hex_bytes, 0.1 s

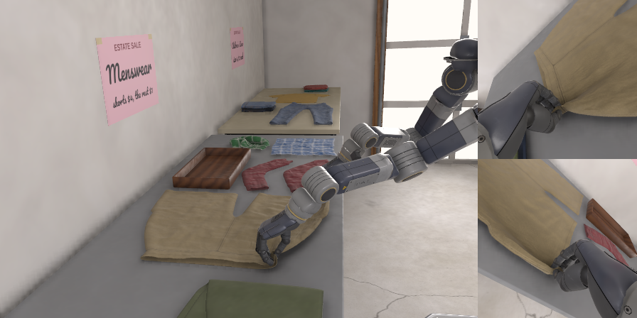R 275 572 1365, 0 100 0, -97 0 23, 0, tips 14 48 120, 22 57 125, 5 58 125, -12 52 122, -28 54 109. L 65 573 981, 0 100 0, 97 -1 -23, 0, tips 15 -49 120, 19 -61 125, 3 -57 124, -12 -54 122, -28 -56 109. Base. Camera 1357, -2 30 95, 100 5 0

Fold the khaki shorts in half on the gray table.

8017DE79D800800800FFD8008008007FB7F47F880080080080080080080080080080582179F800800800FFF800800800800800800800800800800800800800800800800800800
